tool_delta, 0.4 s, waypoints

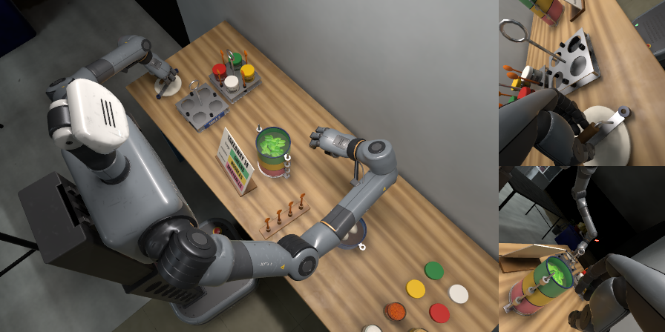R 138 1035 513, -18 92 35, -82 -33 47, 27, tips 16 25 124, 25 68 124, 6 68 124, -14 68 121. L -472 1234 969, -12 94 33, -88 -25 40, 22, tips 17 -27 123, 25 -65 125, 6 -66 124, -14 -65 121. Camera 1297, -8 91 40, 100 8 0

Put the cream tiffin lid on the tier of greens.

R500500500500500500501t500500500i500500500m500499500r500500500 L500500502500500500488t500495500i500508500m500506500r500508500
